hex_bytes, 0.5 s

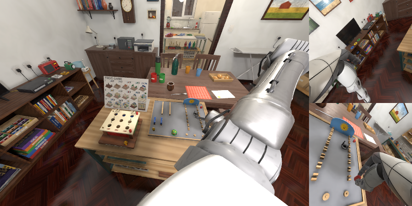R 387 640 442, 7 100 -5, 60 0 80, 3, tips 16 36 133, 17 63 135, 7 48 71, -11 36 71. L -513 225 -140, 0 100 0, 84 0 -55, 104, tips 9 10 133, 25 -112 135, 6 -113 135, -11 -113 131. Base. Head -42 42. Camera 718, 0 67 74, 100 0 0

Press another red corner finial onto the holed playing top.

D1879E54A7CD80E69EFFF8008008008008008008008008008008008007FA7FA803800800800000800800800800800800800800800800800800800800800800800
